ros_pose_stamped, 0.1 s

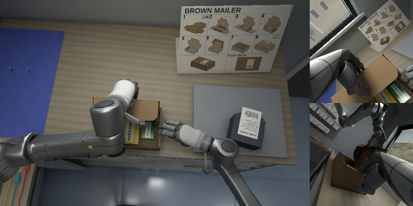R 586 -151 932, 26 63 -73, 27 68 68, 40, tips 14 22 134, 25 78 136, 6 79 135, -11 79 131. L 659 -23 1089, 6 -1 -100, -99 13 -6, 45, tips 11 -5 134, 25 -66 136, 6 -66 135, -11 -66 131. Base. Camera 378 -117 1882, 33 2 -94, 6 -100 0
right_pose: {position: {x: 0.5864, y: -0.1513, z: 0.9323}, orientation: {x: 0.177, y: 0.913, z: 0.361, w: 0.072}}
right_gripper: {position: 0.0400}
right_thumb: {thumb_x: 0.0139, thumb_y: 0.0224, thumb_z: 0.1340}
right_index: {index_x: 0.0248, index_y: 0.0783, index_z: 0.1356}
right_middle: {middle_x: 0.0060, middle_y: 0.0789, middle_z: 0.1352}
right_ring: {ring_x: -0.0109, ring_y: 0.0791, ring_z: 0.1315}
left_pose: {position: {x: 0.6591, y: -0.0227, z: 1.0885}, orientation: {x: -0.658, y: 0.752, z: -0.025, w: 0.019}}
left_gripper: {position: 0.0445}
left_thumb: {thumb_x: 0.0111, thumb_y: -0.0049, thumb_z: 0.1340}
left_index: {index_x: 0.0245, index_y: -0.0658, index_z: 0.1356}
left_middle: {middle_x: 0.0062, middle_y: -0.0655, middle_z: 0.1351}
left_ring: {ring_x: -0.0113, ring_y: -0.0660, ring_z: 0.1313}
base: {forward: 0.0000, left: 0.0000, turn_left: 0.000}

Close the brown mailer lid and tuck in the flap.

right_pose: {position: {x: 0.5869, y: -0.1521, z: 0.9231}, orientation: {x: 0.180, y: 0.916, z: 0.352, w: 0.067}}
right_gripper: {position: 0.0252}
right_thumb: {thumb_x: 0.0142, thumb_y: 0.0225, thumb_z: 0.1340}
right_index: {index_x: 0.0249, index_y: 0.0783, index_z: 0.1357}
right_middle: {middle_x: 0.0065, middle_y: 0.0641, middle_z: 0.1320}
right_ring: {ring_x: -0.0109, ring_y: 0.0783, ring_z: 0.1307}
left_pose: {position: {x: 0.6526, y: -0.0230, z: 1.0796}, orientation: {x: -0.654, y: 0.754, z: -0.043, w: 0.039}}
left_gripper: {position: 0.0450}
left_thumb: {thumb_x: 0.0111, thumb_y: -0.0047, thumb_z: 0.1341}
left_index: {index_x: 0.0245, index_y: -0.0657, index_z: 0.1356}
left_middle: {middle_x: 0.0062, middle_y: -0.0653, middle_z: 0.1350}
left_ring: {ring_x: -0.0114, ring_y: -0.0658, ring_z: 0.1312}
